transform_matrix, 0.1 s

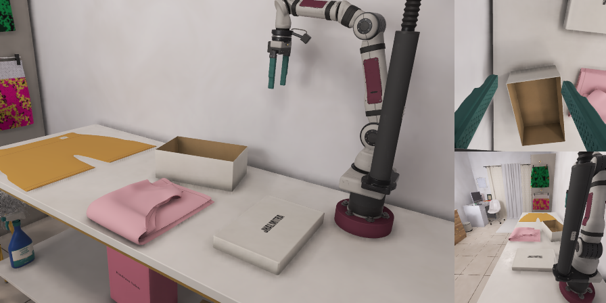R 355 -47 1149, 2 -1 -100, -1 100 -1, 80. Camera -194 1089 1342, 51 -79 -33, -83 -56 4
matrix: -1.000 -0.012 0.021 0.355 -0.013 1.000 -0.006 -0.047 -0.021 -0.006 -1.000 1.149; gripper: 0.080

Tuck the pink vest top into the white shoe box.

matrix: -0.995 -0.047 0.092 0.371 -0.048 0.999 -0.007 -0.005 -0.091 -0.011 -0.996 1.129
